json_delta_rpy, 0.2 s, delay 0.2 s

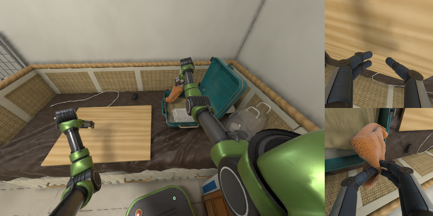R 839 -400 252, 41 31 -86, 9 92 37, 2, tips 0 -11 144, 12 8 146, -12 8 146. L 692 338 140, 32 -29 -90, 23 95 -22, 30, tips 0 24 145, 12 -23 146, -12 -23 146. Base. Head -18 46. Camera 112 -25 793, 66 -21 -72, -31 -95 0

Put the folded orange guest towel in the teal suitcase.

{"right": {"position": {"x": -3.8, "y": -9.9, "z": -7.7}, "rotation": {"roll": -0.1, "pitch": 0.2, "yaw": 0.0}, "grip": 0.00}}
